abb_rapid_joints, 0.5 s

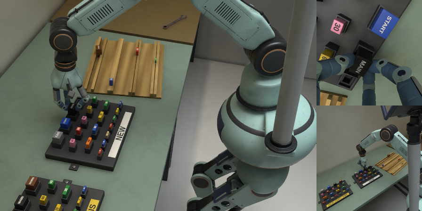R joints -19 38 81 -4 52 22, 543 191 68, 3 1 -100, 100 -1 3, 11, tips 0 -29 145, 5 2 146, -5 2 146. Torso joints 273. Base. Camera 150 1034 864, 10 -75 -65, -98 -19 7
MoveAbsJ [-19.0,37.7,81.2,-3.5,51.8,21.6], vmax, fine, tool0;
g_MoveTo 10.5;
Set_thumb [0.0,-29.4,145.4];
Set_index [4.8,2.0,146.0];
Set_middle [-4.7,2.2,146.1];
Set_torso [273.1];
Set_base [0.0,0.0,0.0];

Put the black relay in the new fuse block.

MoveAbsJ [-18.9,39.6,81.2,-3.6,50.0,21.6], vmax, fine, tool0;
g_MoveTo 29.8;
Set_thumb [0.0,0.4,130.6];
Set_index [-29.7,-17.1,110.1];
Set_middle [29.9,-17.0,110.1];
Set_base [-0.1,-0.1,0.0];
